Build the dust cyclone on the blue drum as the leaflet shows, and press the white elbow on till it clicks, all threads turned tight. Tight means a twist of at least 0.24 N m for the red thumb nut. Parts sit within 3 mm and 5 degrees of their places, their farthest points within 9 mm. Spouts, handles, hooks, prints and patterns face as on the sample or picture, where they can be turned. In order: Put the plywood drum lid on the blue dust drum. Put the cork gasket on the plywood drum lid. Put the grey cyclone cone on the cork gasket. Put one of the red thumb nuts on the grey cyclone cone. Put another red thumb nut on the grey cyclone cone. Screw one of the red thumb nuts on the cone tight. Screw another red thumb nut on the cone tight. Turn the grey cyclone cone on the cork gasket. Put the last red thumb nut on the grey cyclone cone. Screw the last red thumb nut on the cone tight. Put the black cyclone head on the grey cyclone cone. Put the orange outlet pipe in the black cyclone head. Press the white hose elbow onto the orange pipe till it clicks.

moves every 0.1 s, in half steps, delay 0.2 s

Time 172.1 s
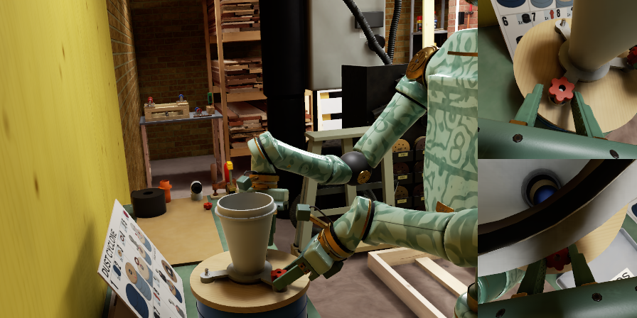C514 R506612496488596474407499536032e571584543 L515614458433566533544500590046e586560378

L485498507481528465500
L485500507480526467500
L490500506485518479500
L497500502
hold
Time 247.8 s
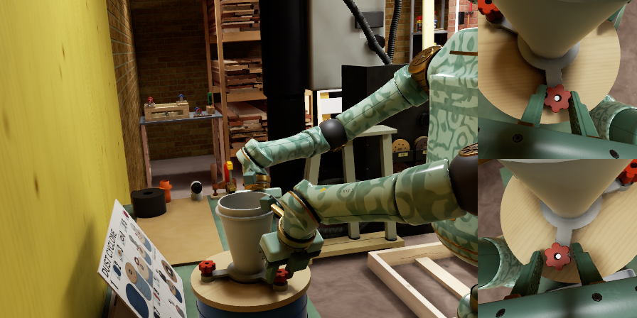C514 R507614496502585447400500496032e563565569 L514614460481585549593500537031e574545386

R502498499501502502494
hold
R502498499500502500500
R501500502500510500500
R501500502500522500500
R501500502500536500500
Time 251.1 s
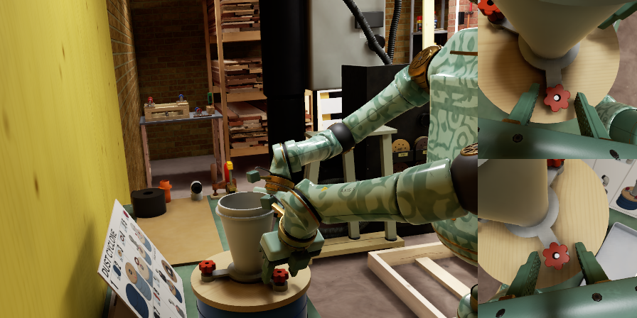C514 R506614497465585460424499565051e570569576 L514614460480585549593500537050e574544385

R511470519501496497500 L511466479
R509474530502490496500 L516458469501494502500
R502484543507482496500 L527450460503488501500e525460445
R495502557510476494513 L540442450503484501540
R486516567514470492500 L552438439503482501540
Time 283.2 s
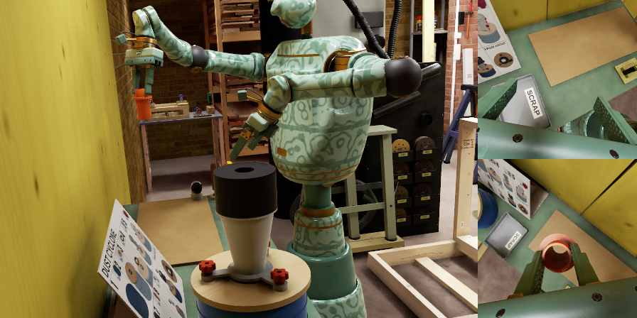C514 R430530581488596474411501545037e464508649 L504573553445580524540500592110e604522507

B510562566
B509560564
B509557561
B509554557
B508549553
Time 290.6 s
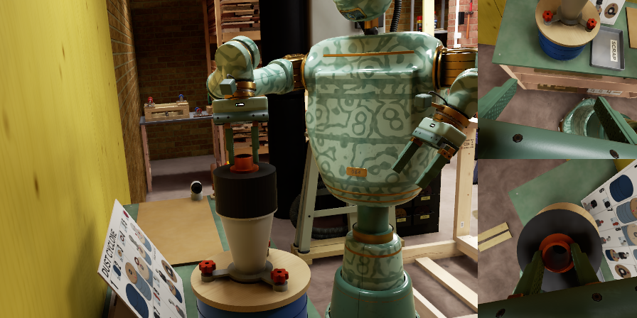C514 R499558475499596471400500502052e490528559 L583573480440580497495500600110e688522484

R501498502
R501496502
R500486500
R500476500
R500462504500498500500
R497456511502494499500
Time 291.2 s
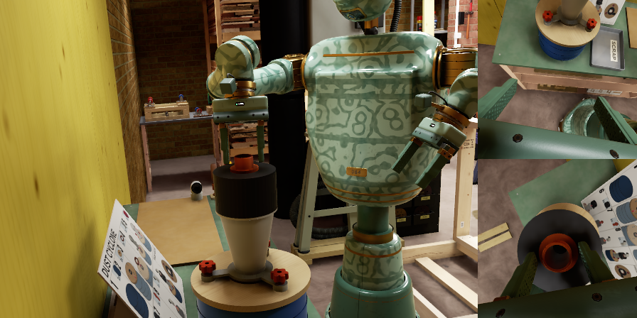C514 R498556475499595470400500502059e490527559 L583573480440580497495500600110e688522484

R488454523502488499500
R479460538502484499509
R469474558500480500500
R463496571503478501500
R463530574503474501500
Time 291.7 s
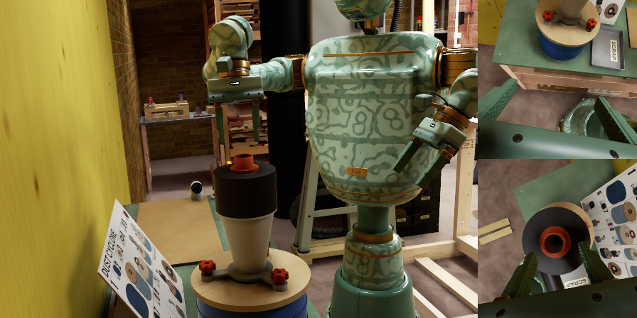C514 R495546481502596471400500493068e485522564 L583573480440580497495500600110e688522484

R466558567503472501500
R469582558504472500500
R474596550504470500500e483574550
R478604546503470501500e492578545
R481606542503470501500e498574543
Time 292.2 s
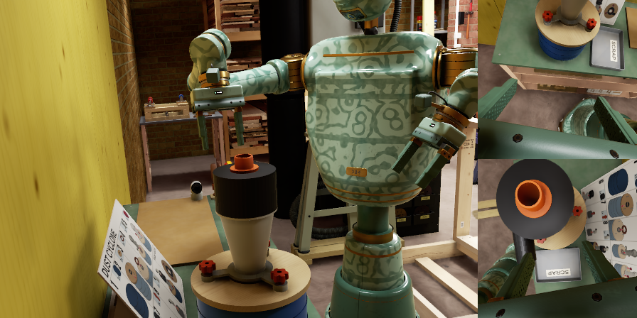C514 R487558498508596475405500469068e475535580 L583573480440580497495500600110e688522484

R482606536503470501500
R485608533501470502500
R486608532501470502500
R486608532502470503500
R485608530502470503500
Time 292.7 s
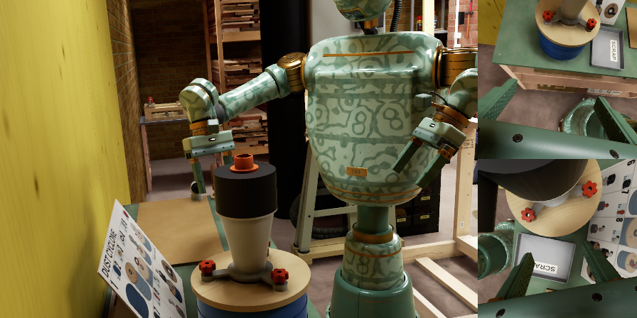C514 R482587508514597479417500444068e476553590 L583573480440580497495500600110e688522484

R485608530501470502500
R485604530501472502500
R487600529502472503500
R488584523502476503500
R492568519499482503500
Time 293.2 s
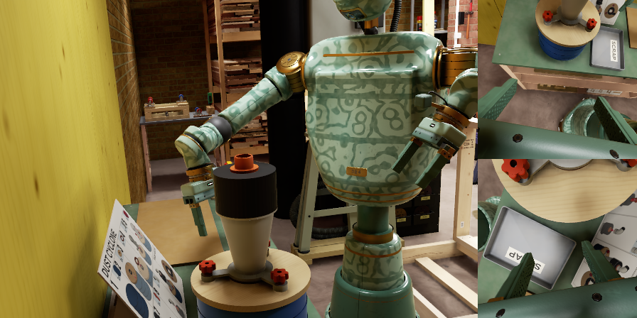C514 R478615516517597486435500424068e481565595 L583573480440580497495500600110e688522484

R494546513499488503500
R496528509501492502500
R498512504500496500500
hold
hold
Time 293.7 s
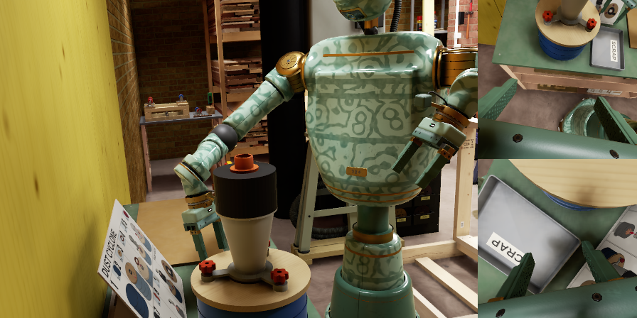C514 R476629519518598489446500416068e484569595 L583573480440580497495500600110e688522484

hold
R501498502 B500499498
B498495494
B496489486
B494483479
B492478471
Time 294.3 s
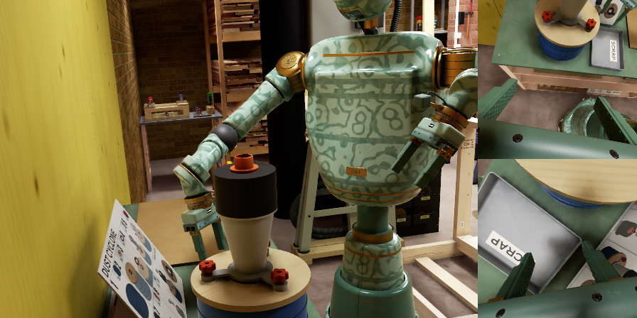C514 R475629522517598489445500416068e483569599 L581573481440580498496500600110e685522484

B490472465
B488468459
B486464453
B485460448
B483456444
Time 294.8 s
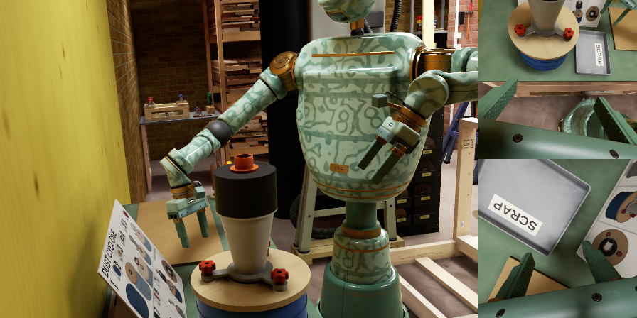C514 R459629550516598487435500424068e476569628 L560573496440580505508500600110e661522486

B482454441
B481452438
B481451436
B480450435
B480450435
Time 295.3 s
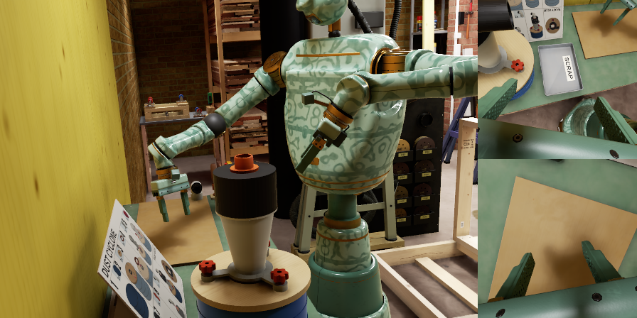C514 R441629602513598483421500439068e474569676 L528573529443580517529500596110e624522498

B480451436
B481452438
B482454441
B484457445
B485461449
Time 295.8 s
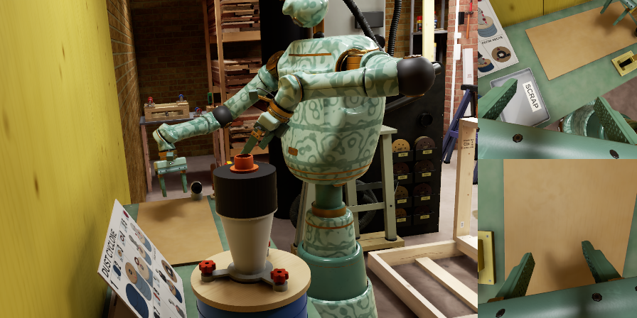C514 R434629663509598481409500459068e484569726 L502573571448580530551500586110e588522518

B487465454
B488469460
B490473466
B492479473
B495485480
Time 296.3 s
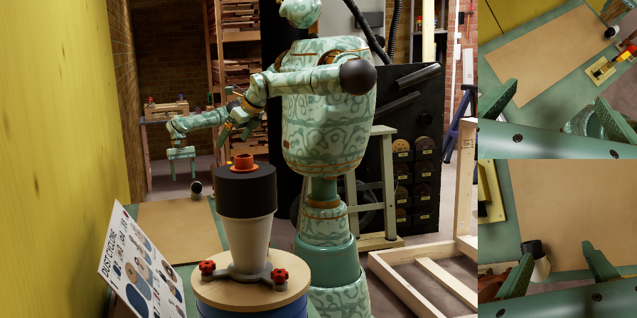C514 R438629707505598480403500476068e497569759 L489573605454580539565500576110e567522537

B497490488
B499495495
hold
hold
R506498494
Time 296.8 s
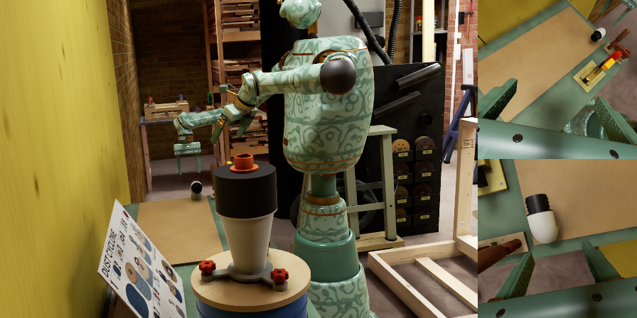C514 R441629720504598479402500481068e501569767 L486573616456580541569500573110e562522542

R512496488
R513498487
R510500489
R506502494
hold
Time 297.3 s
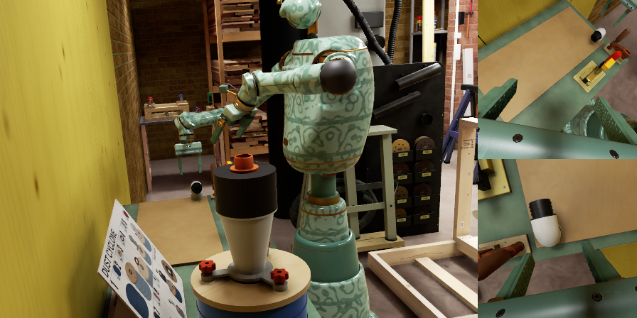C514 R443629718504598480402500481068e502569767 L486573615456580541569500573110e562522542

R502500499
hold
R502500499
R509510499
R515522498
R517538497
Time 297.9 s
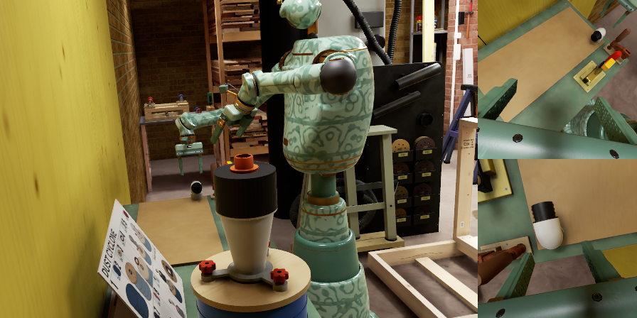C514 R443629717504598479402500481068e502570767 L486573615456580541569500573110e562522542

R514548492
R510554489
R505550490501500502500
R504542491
R501534495
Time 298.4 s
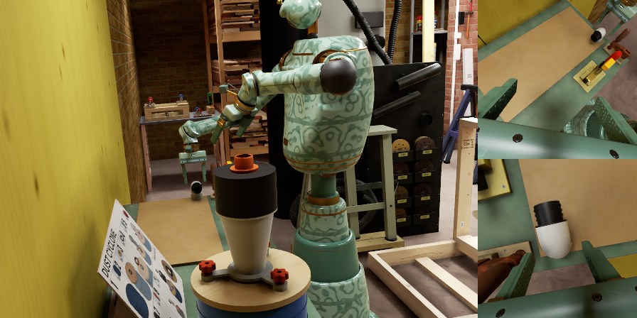C514 R447640715504598479402500481068e505574764 L486573615456580541569500573110e562522542

R501522497
R502512499
R502504499
hold
R500500500
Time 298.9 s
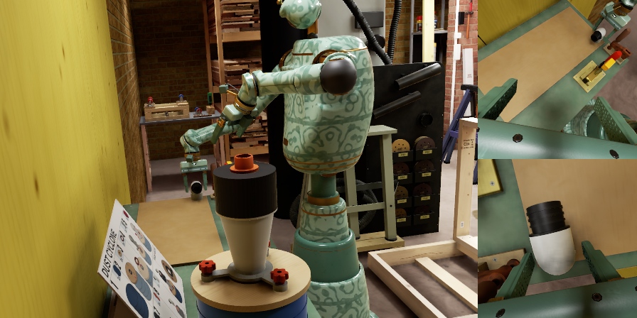C514 R447647714504598480402500481068e505576761 L486573615456580541569500573110e562522542

R500500500500500500460
R500500500500500500460
R500498500500500500460
R500498500500500500490
R500498500500500500490
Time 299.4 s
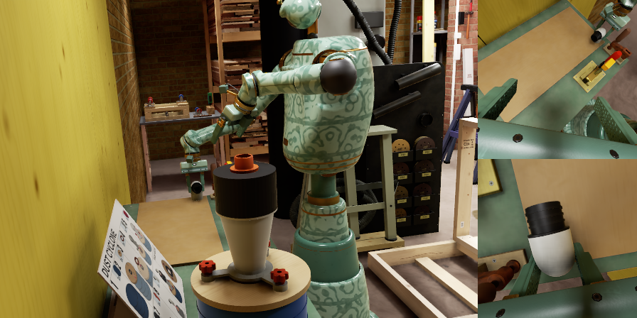C514 R447648714504598480402500481044e505576761 L486573615456580541569500573110e562522542

R500498500500500500490
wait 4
R502486499
R502474499
R501460502
R500452500
R498446497500504500500
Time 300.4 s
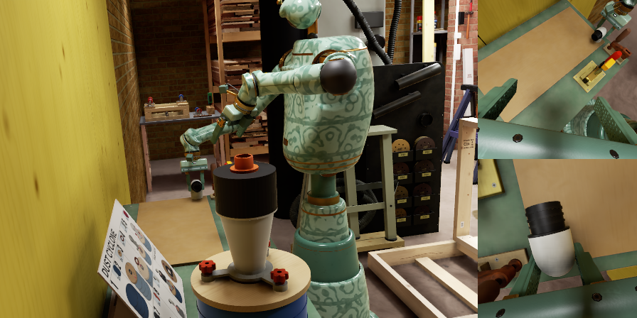C514 R447644714504598480402500481044e505575763 L486573615456580541569500573110e562522542

R496442493500508500500
R491430482499514498500
R487414471499518498500
R484402461499522498500
R483398456500524500500
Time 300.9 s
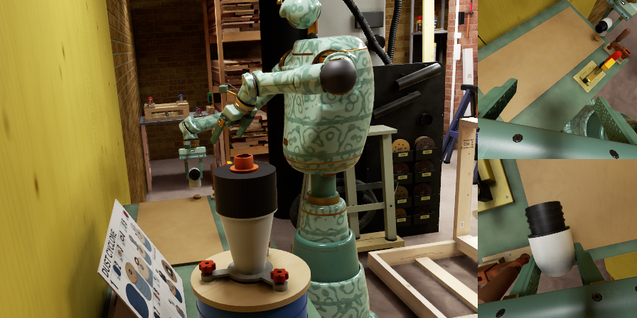C514 R446628711502598480401500488044e501570766 L486573615456580541569500573110e562522542

R481396453500526500500
R480396451499526498500
R477396451499524498500
R478398452500524500500
R479398450500526500500
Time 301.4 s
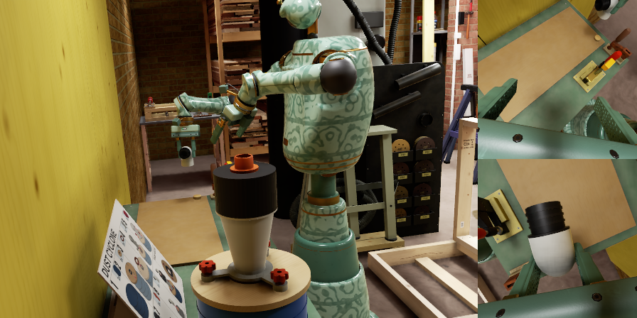C514 R440601699498598480401500511044e491558760 L486573615456580541569500573110e562522542

R479396450499526498500
R479396450499526498500
R479398450500526500500
R477398451500524500500e478432443
R477398451498524501500
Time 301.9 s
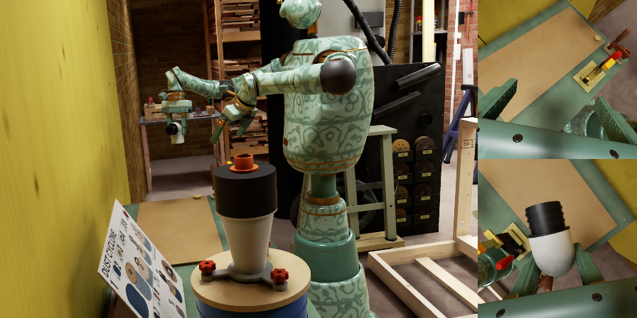C514 R434575686493598481406500534044e482540749 L486573615456580541569500573110e562522542

R480400451498524501500
R481404453501524502500
R484416461501520502500
R488434468498516501500
R492454479498512501500
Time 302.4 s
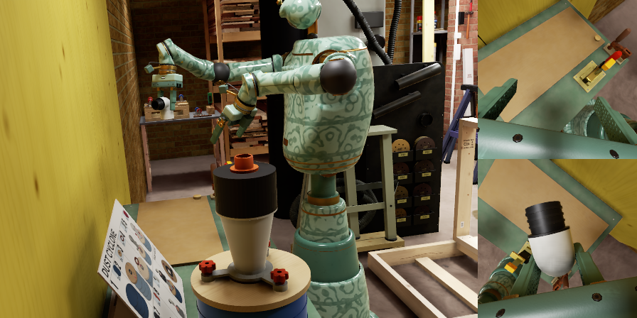C514 R429549674489598483415500553044e479520732 L486573615456580541569500573110e562522542

R496472489
R498486497500504500500
R500494500500502500500
hold
hold
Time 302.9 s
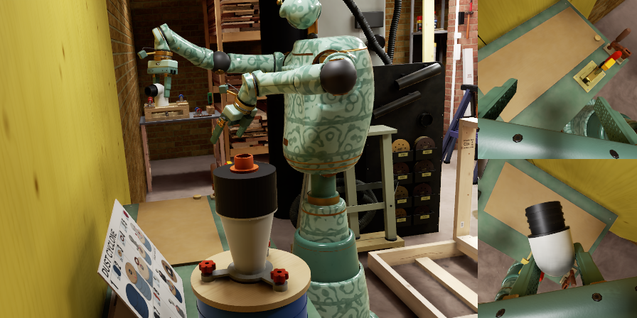C514 R427541670488598483420500560044e480515727 L486573615456580541569500573110e562522542

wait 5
B501502502
B503508510
B505517521
B508527533
B511537544
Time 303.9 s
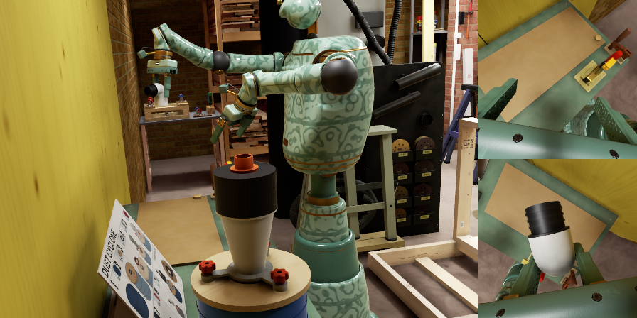C514 R427541666488598483419500558044e478515721 L487572612455580540567501574110e565522538

B513545554
B514551562
R502498499 B515557569
B516562575
B517565579
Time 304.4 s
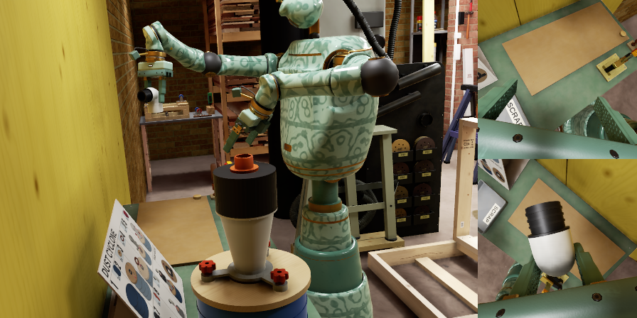C514 R430541615492598481409500542044e470515675 L499573574449580531552500585110e592522514

B517566581
B517566581
B517565579
B517563576
B516559571
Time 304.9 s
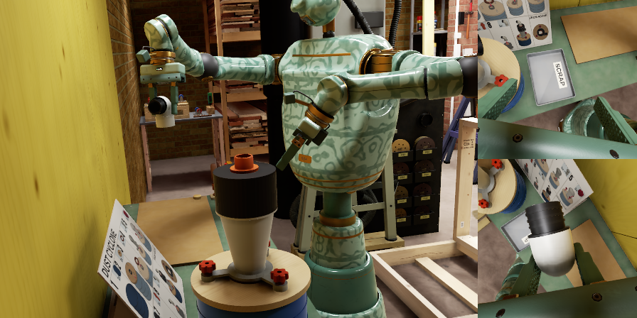C514 R454541540497598480401500514044e476515609 L533573520442580515526500597110e639522490

B514553564
B513546556
B511539547
B509530537
B507521526
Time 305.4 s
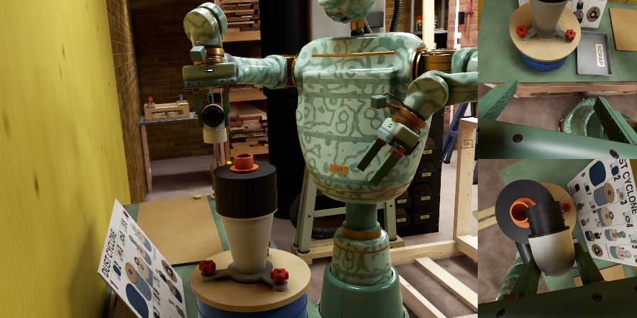C514 R490541486502598480400500491044e492515561 L571573485440580501502500600110e678522482

B504511514
hold
hold
hold
hold
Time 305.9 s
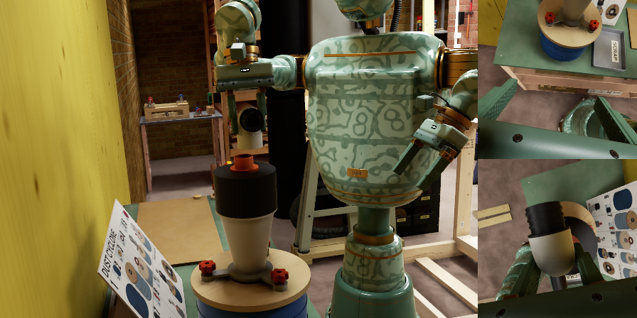C514 R502541473503598480401500484044e497515551 L582573478440580497495500600110e687522481

hold
hold
hold
hold
hold
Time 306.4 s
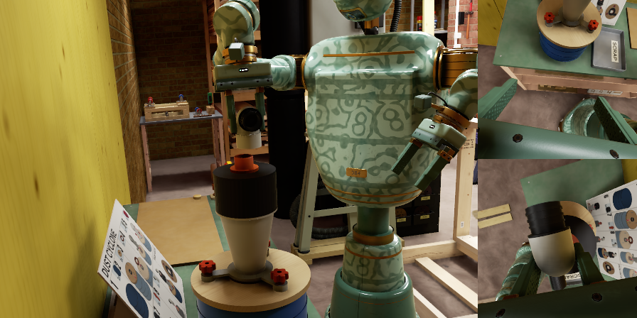C514 R501541473503598480401500484044e497515551 L582573478440580497495500600110e687522481

hold
R494496506
R488494512
R488498514500502500500
R488502512
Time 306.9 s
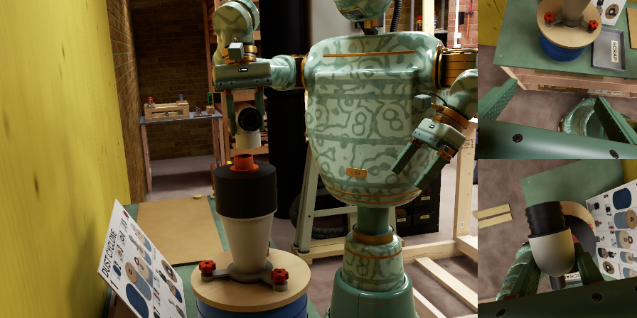C514 R501541474503598480401500484044e496515552 L582573478440580497495500600110e687522481

R495502508
hold
R499498503
hold
hold
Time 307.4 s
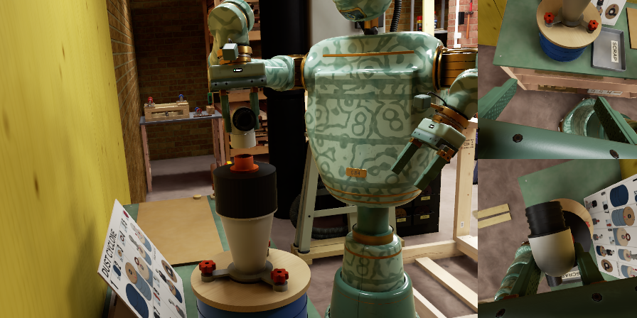C514 R499541476503598480401500485044e494515553 L582573478440580497495500600110e687522481

R498506501
R498512501
R499516503
R501516502498498501500
R501518502
R500516500
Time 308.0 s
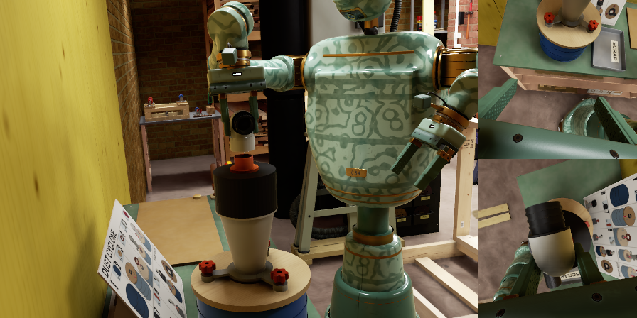C514 R498544476503598480401500485044e493518554 L582573478440580497495500600110e687522481

R500514500
R501510502
R501504502
hold
hold
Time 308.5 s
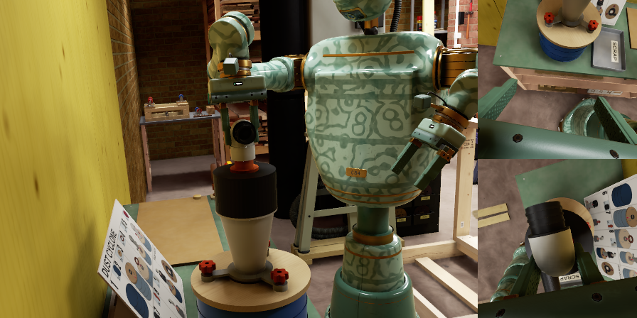C514 R498548476503598479401499484044e493520554 L582573478440580497495500600110e687522481

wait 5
R501506502
R501516502
R500520500
R500518500
R500516500
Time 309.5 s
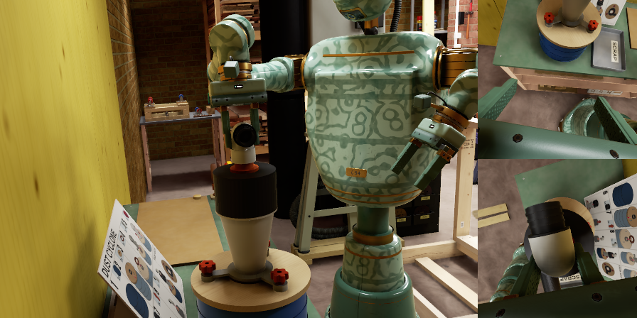C514 R498550476503598479401499484044e492522555 L582573478440580497495500600110e687522481

R501514502
R500518500
R500524500
R500530500
R500536500
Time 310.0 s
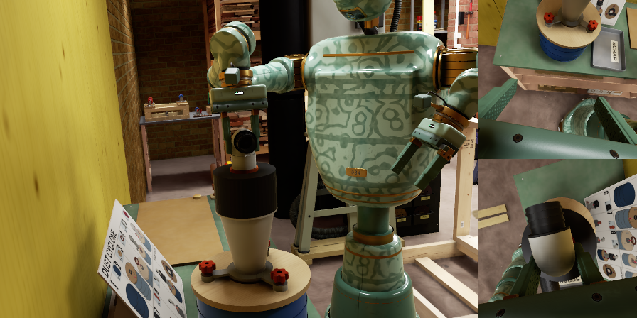C514 R498552476502598479401499484044e492524555 L582572478440580497495500600110e687522481

R500540500
R502544499
hold
hold
R500534500
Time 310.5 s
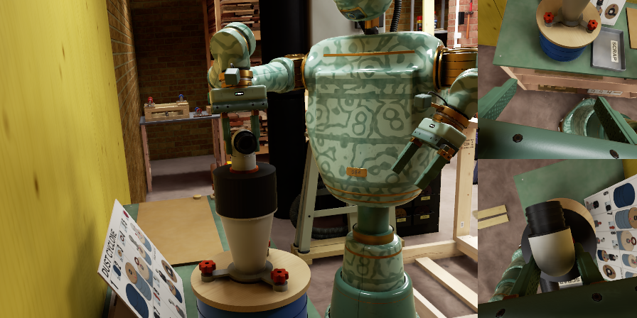C514 R498552476502597478401499484044e492524555 L582572479440580497495500600110e687522481

R500524500
R500510500
R501496502
R501488502
R501484502502500499500
hold
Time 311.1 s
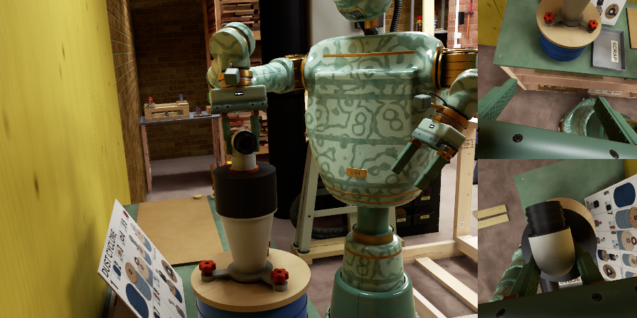C514 R498552476503598479401499484044e492523555 L582573478440580497495500600110e687522481

hold
hold
hold
hold
R501504502
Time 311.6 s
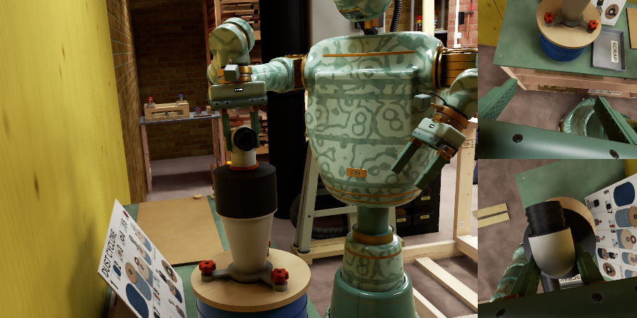C514 R498551476503598480401500484044e492522555 L582573478440580497495500600110e687522481

R501512502
R500514500
R500510500
R501508502
hold
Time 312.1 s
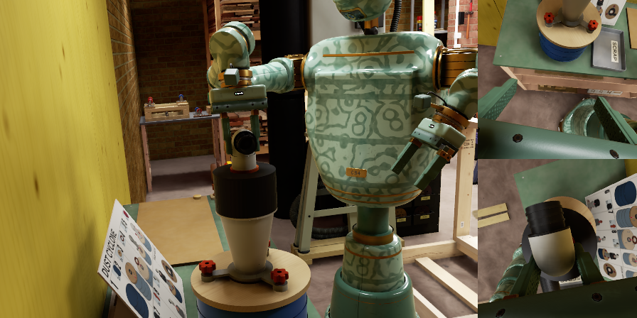C514 R498552476503598479401500484045e492523555 L582572478440580497495500600110e687522481

hold
R500504500
R500502500
R500500500
hold
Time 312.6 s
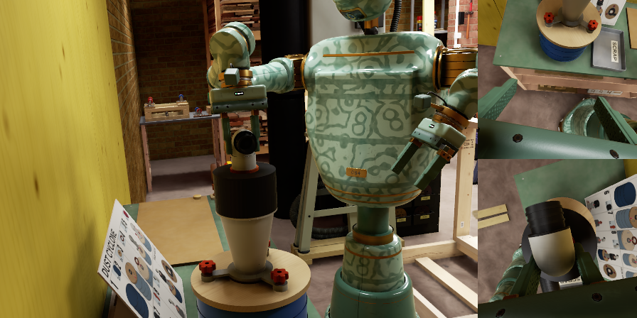C514 R498552476503598479401500484045e492523555 L582573478440580497495500600110e687522481

R501498502
R501500502500500500530
hold
hold
hold
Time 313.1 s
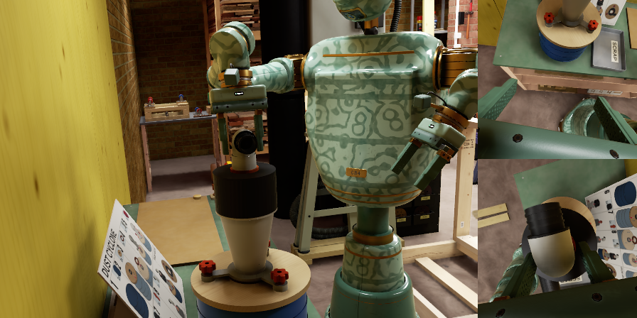C514 R498552476503598479401500484075e492523555 L582573478440580497495500600110e687522481

R500496500
R500488500
R501478502
R501458502
R501440502
R501434502
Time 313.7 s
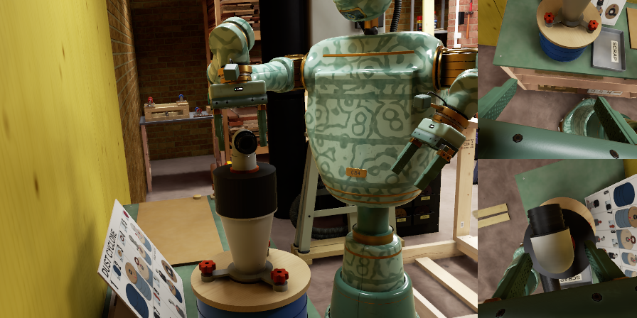C514 R498548476503598479401500484075e493520554 L582573478440580497495500600110e687522481

R504440502
R515448502
R531456505
R544466507
R547472509
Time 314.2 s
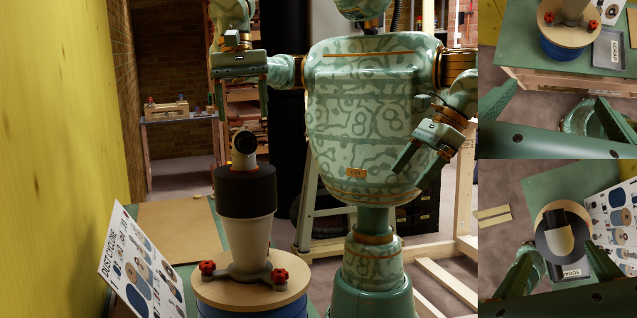C514 R502533476503598479401500484075e496510553 L582573478440580497495500600110e687522481

R536480506
R522488505
hold
R501498502
hold
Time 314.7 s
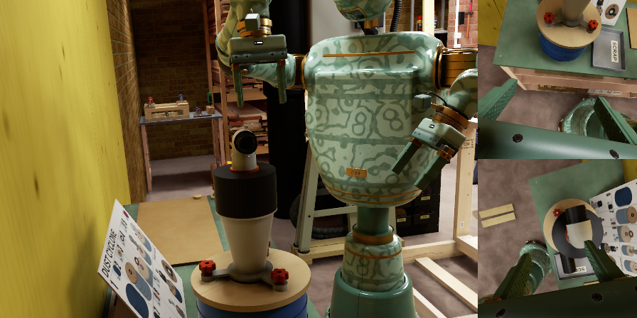C514 R510529477503598479401499484075e497507553 L582573478440580497495500600110e687522481

hold
hold
hold
hold
hold
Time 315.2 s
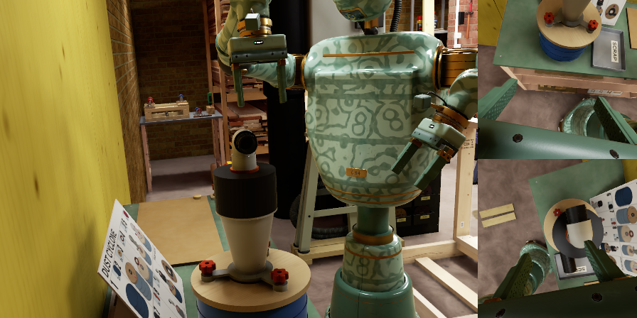C514 R509529477503598479401500484075e497507553 L582573478440580497495500600110e687522481

hold
hold
hold
hold
hold
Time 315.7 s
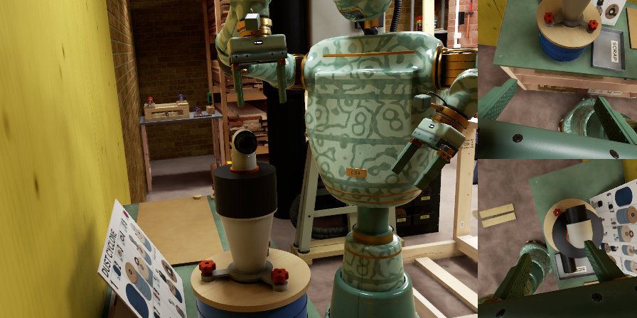C514 R509529477503598479401500484075e497507553 L582573478440580497495500600110e687522481

done
